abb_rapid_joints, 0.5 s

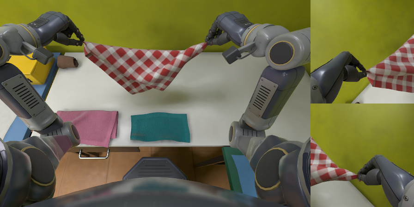R joints 32 38 -20 126 37 -91 -1, 495 -181 1128, 47 17 -87, 81 30 50, 0, tips 16 44 124, 21 52 126, 5 47 125, -12 47 121, -28 49 110. L joints 36 38 -9 120 49 -94 -14, 495 247 1129, 46 -18 -87, -80 32 -50, 0, tips 14 -41 125, 17 -54 126, 6 -45 62, -10 -43 56, -22 -42 51. Torso joints 598. Base. Head 0 62. Camera 97 0 1439, 47 0 -88, 0 -100 0
T_ROB_R: MoveAbsJ [31.5,37.5,-20.4,125.8,37.0,-91.1,-1.3], vmax, fine, tool0;
T_ROB_R: g_MoveTo 0.0;
T_ROB_R: Set_thumb [15.7,44.1,124.1];
T_ROB_R: Set_index [21.1,52.0,126.1];
T_ROB_R: Set_middle [4.6,47.5,124.8];
T_ROB_R: Set_ring [-12.4,46.9,121.2];
T_ROB_R: Set_little [-28.0,48.8,109.6];
T_ROB_L: MoveAbsJ [36.3,37.9,-9.0,120.1,48.7,-94.4,-14.1], vmax, fine, tool0;
T_ROB_L: g_MoveTo 0.0;
T_ROB_L: Set_thumb [14.0,-40.5,125.3];
T_ROB_L: Set_index [16.9,-54.1,126.3];
T_ROB_L: Set_middle [6.2,-44.9,62.3];
T_ROB_L: Set_ring [-10.1,-42.9,56.0];
T_ROB_L: Set_little [-21.7,-41.6,50.8];
Set_torso [597.5];
Set_base [0.0,0.0,0.0];
Set_head [-0.1,62.0];

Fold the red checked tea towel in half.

T_ROB_R: MoveAbsJ [31.6,37.1,-20.3,126.0,37.1,-90.8,-1.4], vmax, fine, tool0;
T_ROB_R: Set_thumb [18.0,69.8,111.8];
T_ROB_R: Set_index [19.0,34.2,119.1];
T_ROB_R: Set_middle [4.8,42.1,121.7];
T_ROB_R: Set_ring [-12.4,47.4,121.2];
T_ROB_R: Set_little [-27.9,49.2,109.6];
T_ROB_L: MoveAbsJ [36.2,37.9,-9.1,120.1,48.7,-94.5,-14.0], vmax, fine, tool0;
T_ROB_L: Set_thumb [16.4,-54.4,120.7];
T_ROB_L: Set_index [19.0,-38.7,120.5];
T_ROB_L: Set_middle [6.2,-44.4,62.6];
T_ROB_L: Set_ring [-10.2,-43.1,55.9];
T_ROB_L: Set_little [-21.1,-41.1,50.8];
Set_head [-0.1,61.9];
